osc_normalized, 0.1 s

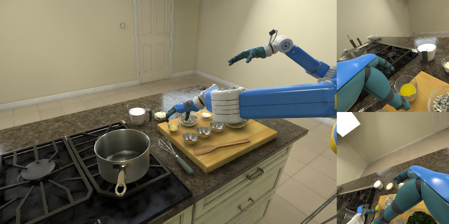R 608 -128 377, 16 91 -38, 93 -27 -26, 96, tips 15 -12 123, 21 106 124, 4 106 125. L 718 191 121, 42 -7 -91, -46 -88 -14, 86, tips 15 4 125, 21 -97 126, 4 -97 125. Camera 118 851 618, 63 -63 -46, -70 -72 2

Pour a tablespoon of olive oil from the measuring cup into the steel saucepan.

[0.000, 0.000, 0.000, 0.000, 0.000, 0.000, -1.00, 0.000, 0.000, 0.000, 0.000, 0.000, 0.000, 0.000, 0.000, 0.000, 0.033, 0.002, -0.057, 0.000, 0.000, 0.000, -0.79, 0.000, 0.000, 0.000, 0.000, 0.000, 0.000, 0.000, 0.000, 0.000]
